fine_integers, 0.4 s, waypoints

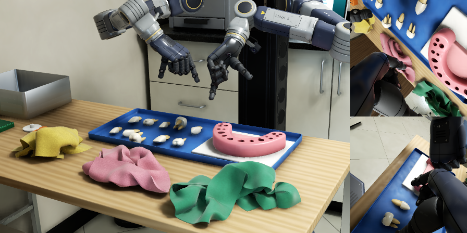R 422 -22 170, -20 -7 -98, -18 98 -3, 72, tips 15 -12 123, 15 106 124, 6 44 75, -10 40 66, -21 39 60. L 463 174 176, 63 59 -50, -35 79 50, 72, tips 15 12 123, 15 -106 124, 6 -44 74, -10 -40 66, -21 -39 60. Base. Camera 1629 818 560, -77 -55 -33, -57 82 -4
42184,-2160,16961,2624,-29215,790,7198,1510,-1227,12299,1543,10553,12378,593,4387,7469,-1010,4019,6646,-2109,3934,5959,46288,17432,17605,-1582,21993,8017,7190,1511,1230,12299,1544,-10555,12377,608,-4366,7416,-1012,-4030,6638,-2111,-3936,5959,0,0,0

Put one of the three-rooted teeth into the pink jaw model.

42123,-2200,15571,2619,-29217,791,6536,1510,-527,12499,1543,9853,12578,583,4302,7516,-1020,4021,6664,-2081,3929,5955,46283,17429,17605,-1582,21992,8018,6528,1510,530,12499,1544,-9855,12577,607,-4365,7405,-1022,-4032,6656,-2083,-3931,5954,-22,9,0
